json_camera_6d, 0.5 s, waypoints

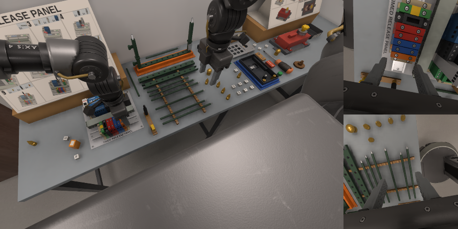R 133 -144 548, 0 49 87, 45 78 -43, 59. L -192 7 600, 0 48 88, -43 -79 44, 57. Base. Camera 1386, 0 -48 -88
{"right": {"position": [0.133, -0.144, 0.548], "rotation": [0.892, -0.394, 0.223, 0.452, 0.780, -0.433], "gripper": 0.059}, "left": {"position": [-0.192, 0.007, 0.600], "rotation": [-0.903, 0.375, -0.209, -0.429, -0.791, 0.435], "gripper": 0.057}, "base": [0.000, 0.000, 0.000]}

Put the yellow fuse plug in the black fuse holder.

{"right": {"position": [0.133, -0.144, 0.548], "rotation": [0.892, -0.394, 0.223, 0.452, 0.780, -0.433], "gripper": 0.059}, "left": {"position": [-0.119, 0.019, 0.576], "rotation": [-0.903, 0.375, -0.209, -0.429, -0.792, 0.434], "gripper": 0.036}, "base": [0.000, 0.000, 0.000]}
